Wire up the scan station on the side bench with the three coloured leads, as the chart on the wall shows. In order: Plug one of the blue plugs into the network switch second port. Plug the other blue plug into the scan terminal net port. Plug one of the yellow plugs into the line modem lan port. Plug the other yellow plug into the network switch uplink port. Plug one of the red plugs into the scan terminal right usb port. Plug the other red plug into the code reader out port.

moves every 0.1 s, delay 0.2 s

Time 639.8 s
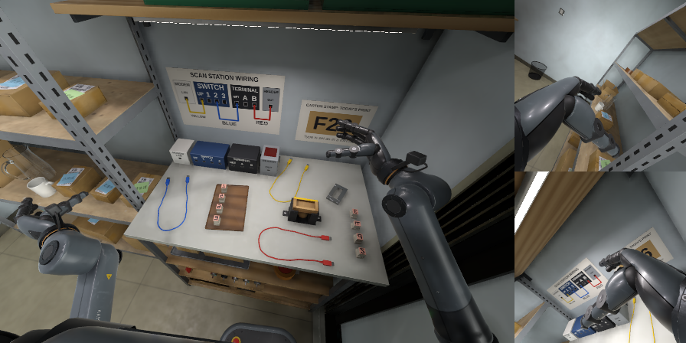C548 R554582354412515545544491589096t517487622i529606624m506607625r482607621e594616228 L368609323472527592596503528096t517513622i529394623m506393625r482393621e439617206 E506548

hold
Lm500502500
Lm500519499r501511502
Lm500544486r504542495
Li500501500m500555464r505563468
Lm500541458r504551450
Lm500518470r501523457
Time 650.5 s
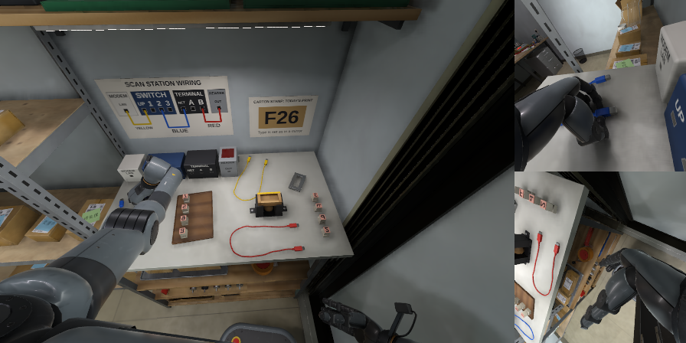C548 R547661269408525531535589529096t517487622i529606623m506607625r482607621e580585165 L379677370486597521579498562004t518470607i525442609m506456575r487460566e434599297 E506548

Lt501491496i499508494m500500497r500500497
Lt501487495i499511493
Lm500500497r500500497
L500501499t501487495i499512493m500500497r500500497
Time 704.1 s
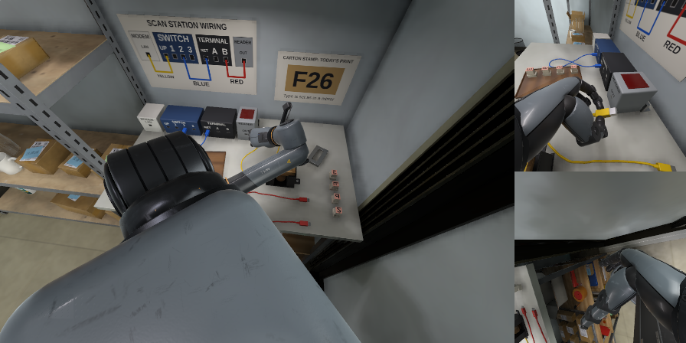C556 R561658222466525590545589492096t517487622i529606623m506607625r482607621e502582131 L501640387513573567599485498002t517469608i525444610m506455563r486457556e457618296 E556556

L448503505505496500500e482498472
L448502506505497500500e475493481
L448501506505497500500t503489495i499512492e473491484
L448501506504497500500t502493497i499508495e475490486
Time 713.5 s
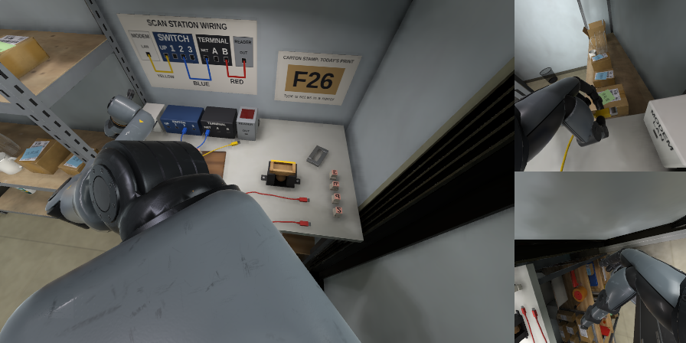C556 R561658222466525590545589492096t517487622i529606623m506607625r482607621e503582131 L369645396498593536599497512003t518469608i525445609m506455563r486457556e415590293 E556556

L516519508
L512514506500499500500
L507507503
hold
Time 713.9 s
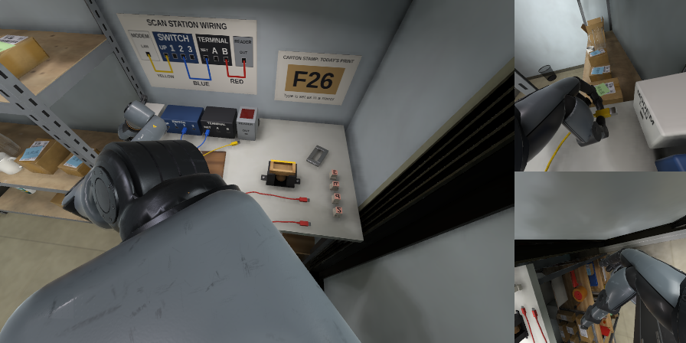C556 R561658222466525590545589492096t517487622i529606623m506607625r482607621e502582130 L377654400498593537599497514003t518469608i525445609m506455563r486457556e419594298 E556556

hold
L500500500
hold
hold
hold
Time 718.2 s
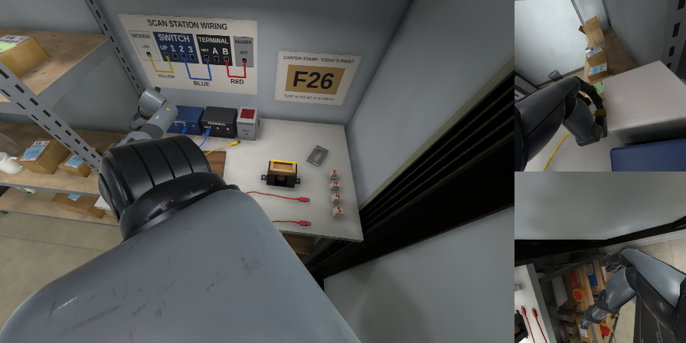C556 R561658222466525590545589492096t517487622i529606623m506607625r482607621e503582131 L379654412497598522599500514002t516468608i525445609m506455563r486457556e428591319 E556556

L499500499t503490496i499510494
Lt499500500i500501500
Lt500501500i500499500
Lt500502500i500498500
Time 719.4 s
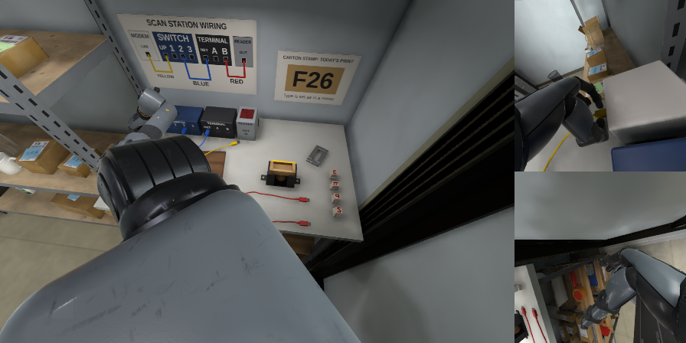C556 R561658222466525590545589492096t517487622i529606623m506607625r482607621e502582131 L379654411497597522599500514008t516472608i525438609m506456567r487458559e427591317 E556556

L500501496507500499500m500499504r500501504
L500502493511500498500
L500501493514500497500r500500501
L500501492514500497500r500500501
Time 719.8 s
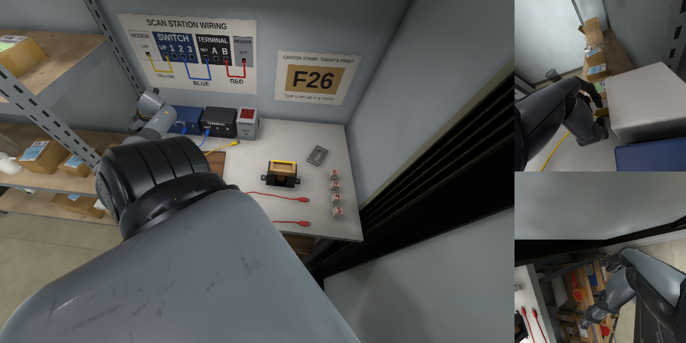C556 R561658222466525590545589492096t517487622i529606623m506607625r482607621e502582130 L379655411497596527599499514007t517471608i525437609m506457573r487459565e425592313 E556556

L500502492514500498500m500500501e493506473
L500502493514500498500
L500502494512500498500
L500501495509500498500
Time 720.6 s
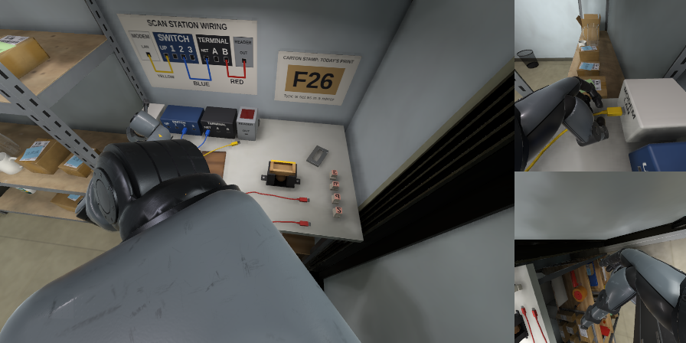C556 R561658222466525590545589492096t517487622i529606623m506607625r482607621e502582131 L379656407503581558599488512007t517471608i525437609m506456575r487459566e422598294 E556556

Lt500495500i499505500
hold
Li499505500
Lt501497500
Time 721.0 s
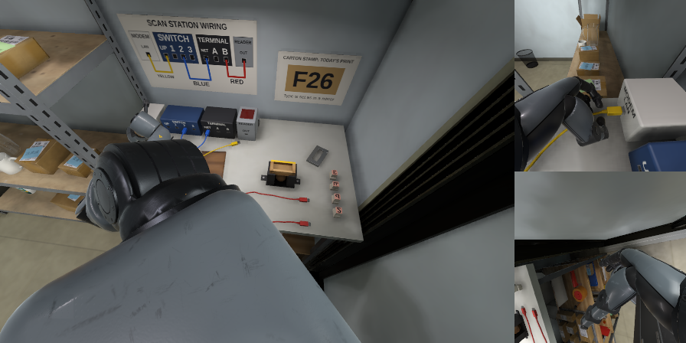C556 R561658222466525590545589492096t517487622i529606623m506607625r482607621e502582131 L380656406503581558599488512004t517468608i525440609m506456575r487459566e422598294 E556556

Lt500498500
Lt501501499i500502499
Lt501497497i500506497m500500498r500500499
Lt500499499i500501499m500500499r500500501
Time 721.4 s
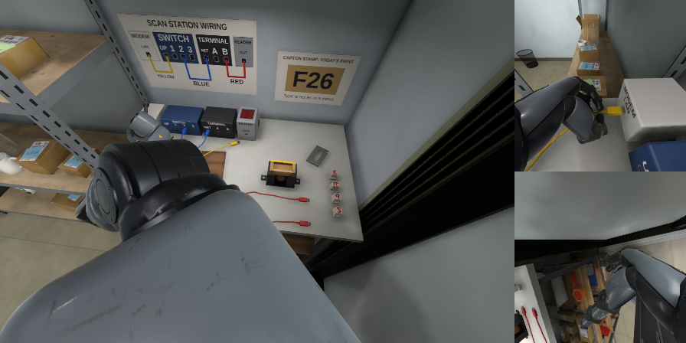C556 R561658222466525590545589492096t517487622i529606623m506607625r482607621e502582131 L380656406503581558599488512000t517465608i525443609m506456575r487459566e422598294 E556556

L500500501t500496499i500502499m500500499r500500499
L501499502t499499501i500497501m500500501r500500501
L501499504i500498502
L501499505t500500502i500498502
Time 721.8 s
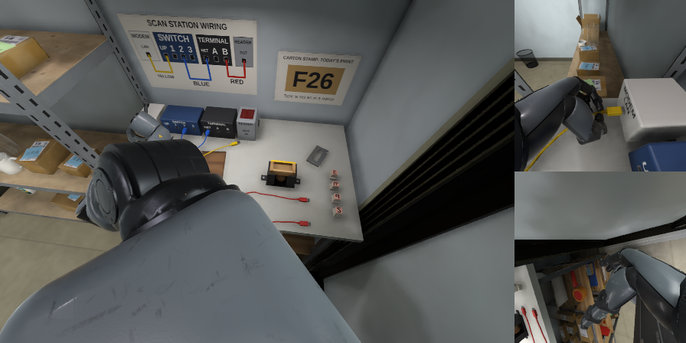C556 R561658222466525590545589492096t517487622i529606623m506607625r482607621e502582131 L380656407503581558599488512000t518463607i525445608m506456574r487459566e422598294 E556556

L501500504t500500501i500499501
hold
hold
hold
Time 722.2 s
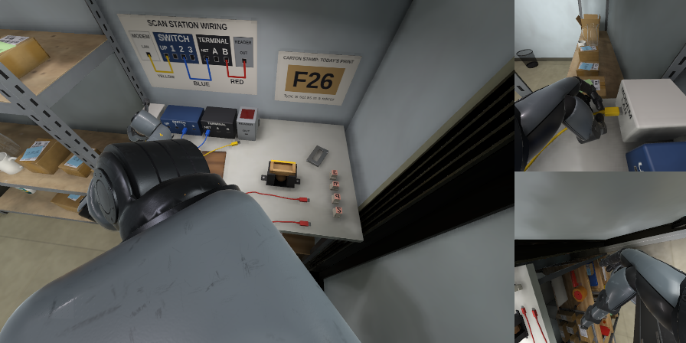C556 R561658222466525590545589492096t517487622i529606623m506607625r482607621e502582131 L380655408503581558599488512000t517464608i525443609m506456575r487459567e422598296 E556556

L502499504
R500500500 L504498507i500501500
L505498510i500501500
L505499511
L506499511
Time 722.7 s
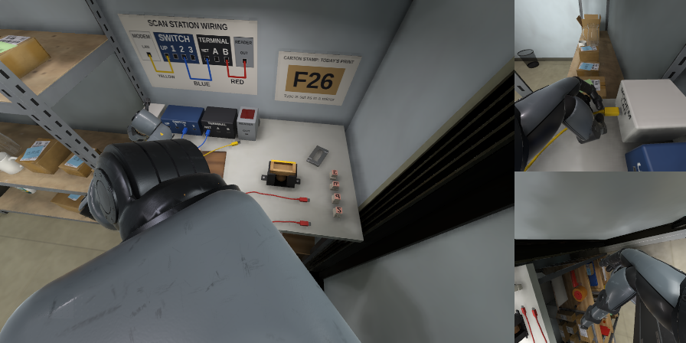C556 R561658222466525590545589492096t517487622i529606623m506607625r482607621e503582131 L380655409502581558599488513000t517464608i525443609m506456575r487459567e423598298 E556556

L506499510
L505499507501502500500i500502501
L504499505
L502500503
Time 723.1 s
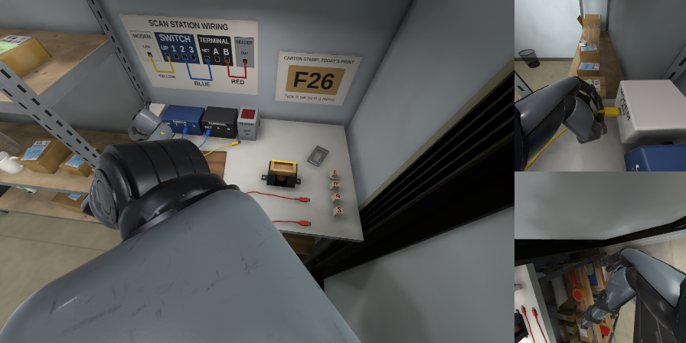C556 R561658222466525590545589492096t517487622i529606623m506607625r482607621e503582131 L380655409502581558598488513000t517464608i525442609m506456575r487459567e423598298 E556556

L501500501
Li500502500
L500500502500500500500
hold
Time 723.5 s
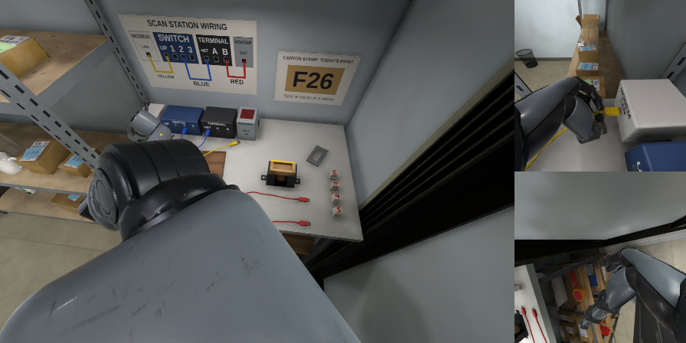C556 R561658222466525590545589492096t517487622i529606623m506607625r482607621e503582131 L380655408503581559599488512000t517464608i525443609m506456575r487459567e422598296 E556556

Lt500500499
R500500501 L501500502
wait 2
L502500504
L503500507t501499500
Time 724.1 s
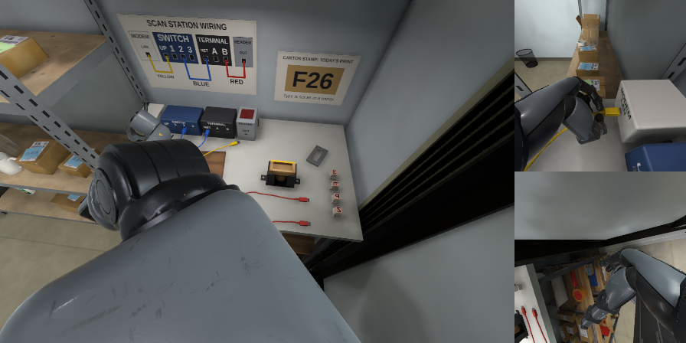C556 R561658222466525590545589492096t517487622i529606623m506607625r482607621e502582131 L379655408503581559599488512000t517464608i525444609m506456575r487459567e422598296 E556556

L505499509i500501500
L507499511i500501500
hold
L506499510i500501500
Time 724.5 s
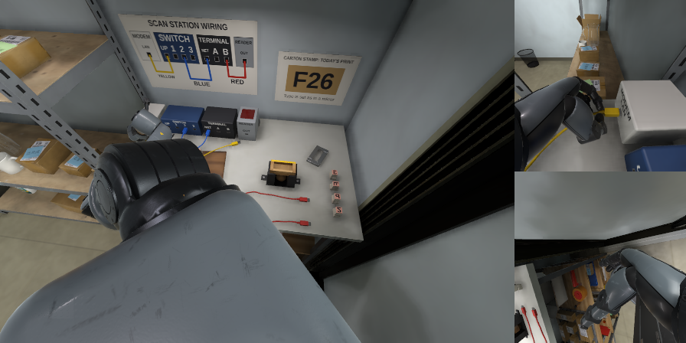C556 R561658222466525590545589492096t517487622i529606623m506607625r482607621e503582131 L380655409502581558598488513000t517464608i525444609m506456575r487459567e423598298 E556556

R501500501 L504500505
L503499502
L501500499
L500500498500501500500
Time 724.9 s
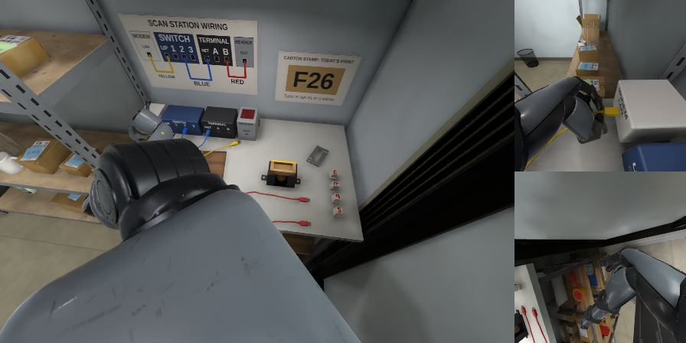C556 R561658222466525590545589492096t517487622i529606623m506607625r482607621e503582131 L380655410502581559599488512000t518463608i525443609m506456575r487459567e423599298 E556556

L499500498
L499500498e496497498
hold
R500500501 L499500498i500502499
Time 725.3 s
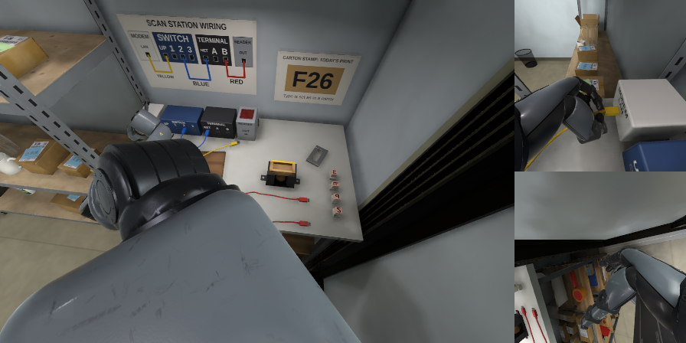C556 R561658222466525590545589492096t517487622i529606623m506607625r482607621e502582131 L380655409503581559599488511000t518463608i525443609m506456575r487459567e423598296 E556556

hold
Lt499500500
Lt499503500i500499499
Lt499510500i501492499
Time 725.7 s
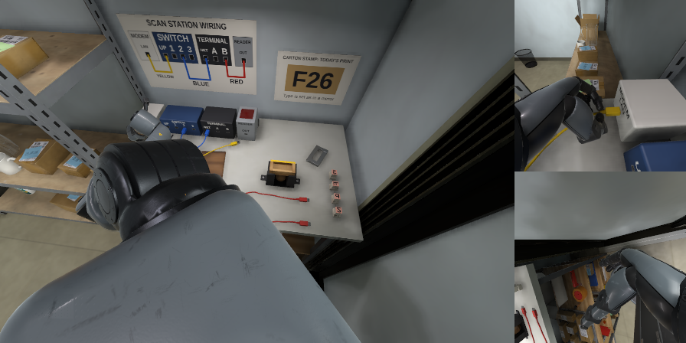C556 R561658222466525590545589492096t517487622i529606623m506607625r482607621e502582131 L380655408503581559599488511000t518463608i525444609m506456575r487459567e422598296 E556556

Lt499515500i501486499
R500500499 L501500501t500510501i501489501
L501500501t500504500i500495501
Lt501499500
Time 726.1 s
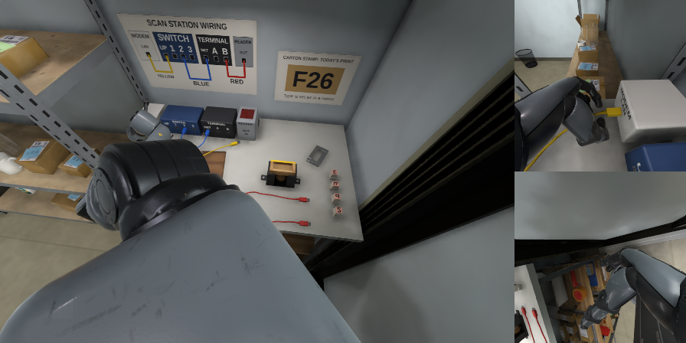C556 R561658222466525590545589492096t517487622i529606623m506607625r482607621e502582131 L380655408503581559599488511013t517475608i526434608m506456575r487459567e422598296 E556556

L500498499
L500492495
L501486491500500501500
L512481487500501504500
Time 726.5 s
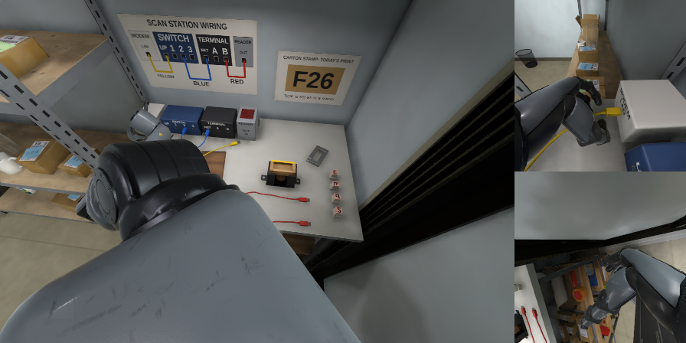C556 R561658222466525590545589492096t517487622i529606623m506607625r482607621e502582130 L380653407503581559599488512015t518476608i526432609m506456575r487459567e421597294 E556556

L526480485500503507500
L540488488500506510500e500504480
L551497492500508511500e503506485
L555502494500509511500e506507489
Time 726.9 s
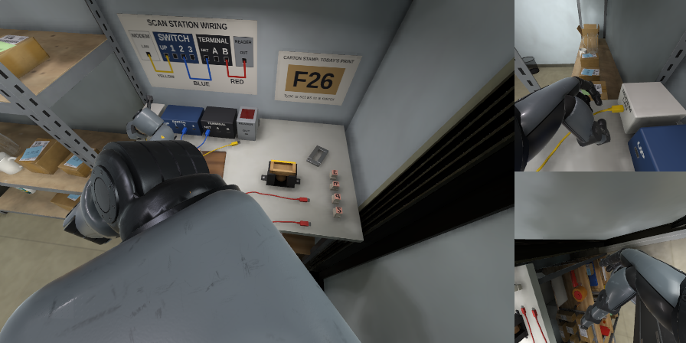C556 R561658222466525590545589492096t517487622i529606623m506607625r482607621e502582131 L387647402499581559600496508015t518475608i526432609m506456575r487459567e420598288 E556556

L555503495500510510500e507508491
L554502495500511508500e506506493
L554501494500512507500e504504494
L551501494497514503500e501501496
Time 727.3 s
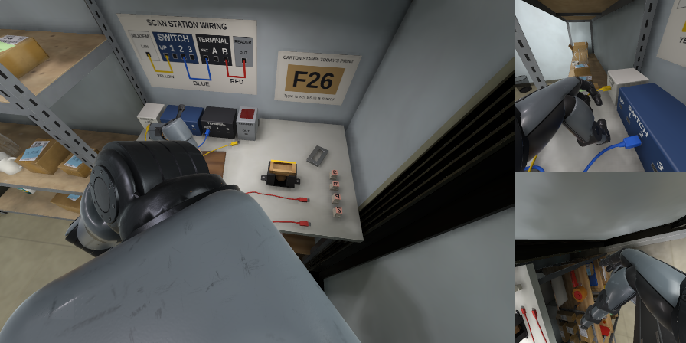C556 R561658222466525590545589492096t517487622i529606623m506607625r482607621e502582131 L414647399494580559599513492015t518475608i526432609m506456575r487459567e422601281 E556556

L549502494494516500500e497498497
L544501495492517498500e495495500
R500500500 L541501496491516497500e494494503
L540501496491516496500e494494506
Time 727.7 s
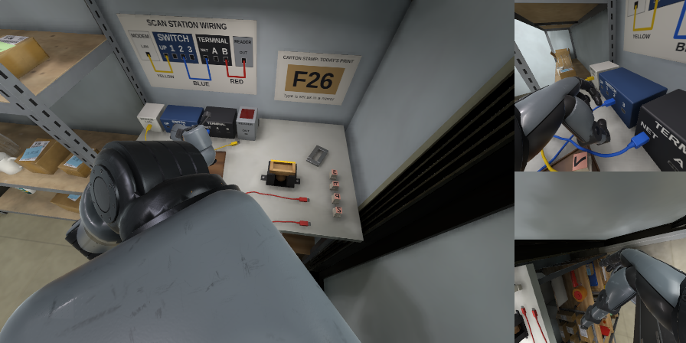C556 R561658222466525590545589492096t517487622i529606623m506607625r482607621e502582131 L433648396503584555595515472015t518475608i526432609m506456575r487459567e422601280 E556556

L541501496490516497500e495494509
L542500496490516498500e496494512
L541501496490516498500e498495515
L539504496490515498500e500497516
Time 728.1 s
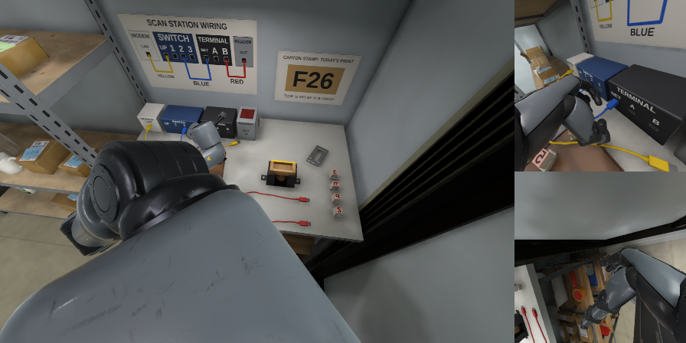C556 R561658222466525590545589492096t517487622i529606623m506607625r482607621e502582131 L452648394518590540586505449015t518475608i526432609m506456575r487459567e420599283 E556556

L536506497491513499500e502499517
L523511498495508499500e503502511
L510515499498504499500
L502510499
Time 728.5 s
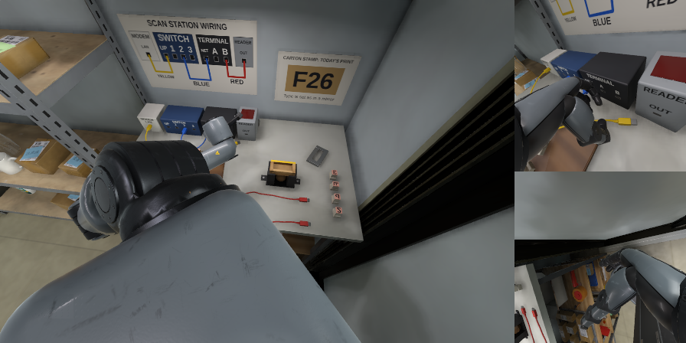C556 R561658222466525590545589492096t517487622i529606623m506607625r482607621e502582131 L469652392526594523573496432015t518475608i526432609m506456575r487459567e421598291 E556556

hold
L499500500
hold
hold
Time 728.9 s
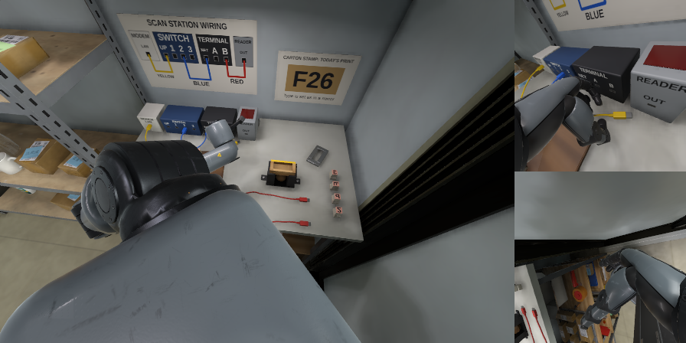C556 R561658222466525590545589492096t517487622i529606623m506607625r482607621e502582131 L469654392527594522572495431015t518475608i526432609m506456575r487459567e421599291 E556556

L505504503499499501500t500502500i500498500
L510507505498498502500
L514509508498497503500
L515511508498497503500
L510511506
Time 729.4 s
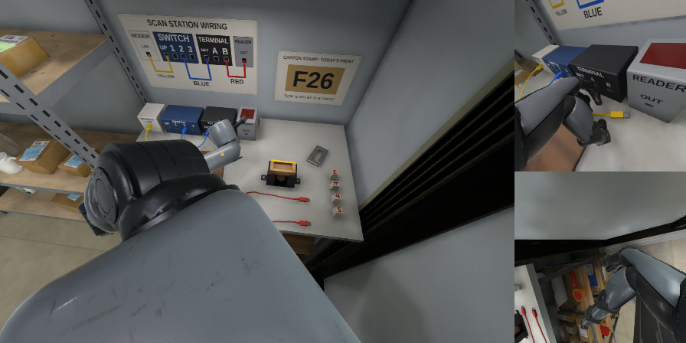C556 R561658222466525590545589492096t517487622i529606623m506607625r482607621e503582131 L472656393526594521573495432017t518477608i526430609m506456575r487459567e423600293 E556556

L505510502499499501500
L501509500
L500509499
L501509500e500499501
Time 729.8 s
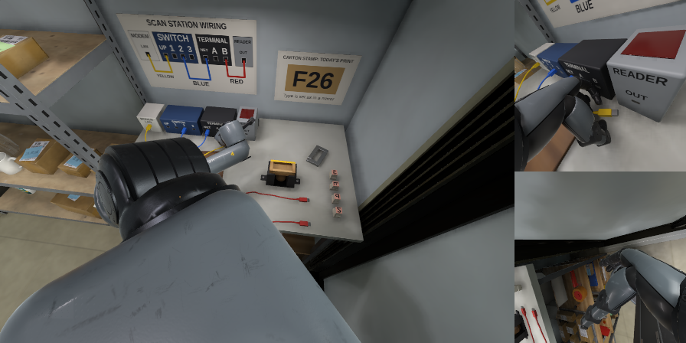C556 R561658222466525590545589492096t517487622i529606623m506607625r482607621e502582131 L476661395522596519575496434018t518477608i526430609m506456575r487459567e429604298 E556556

L501508500
hold
hold
hold
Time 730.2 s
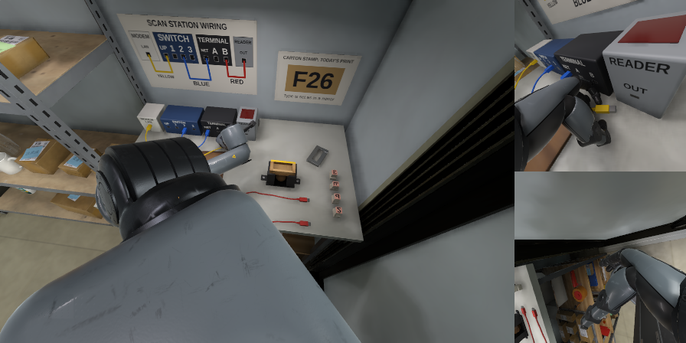C556 R561658222466525590545589492096t517487622i529606623m506607625r482607621e502582131 L476664395522596519575496435018t518477608i526430609m506456575r487459567e429604298 E556556

Lt499498500i500502500
Lt499495500i499505500
hold
Li500505500
Li500505500
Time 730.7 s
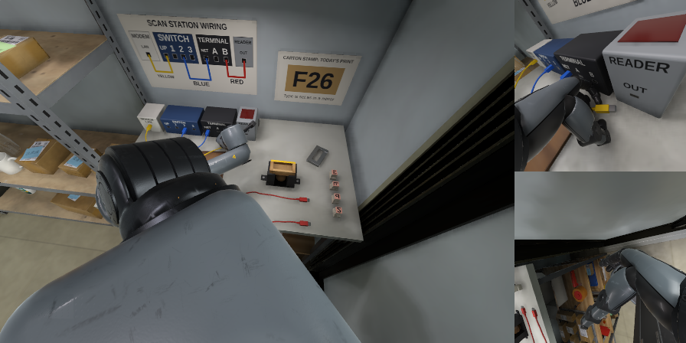C556 R561658222466525590545589492096t517487622i529606623m506607625r482607621e502582131 L476664395522596519575496434015t518476607i526432609m506456575r487459567e429604299 E556556

Li500505500
Lt500498500i500505500
Lt500497500i500505500
Lt500496500i500505500
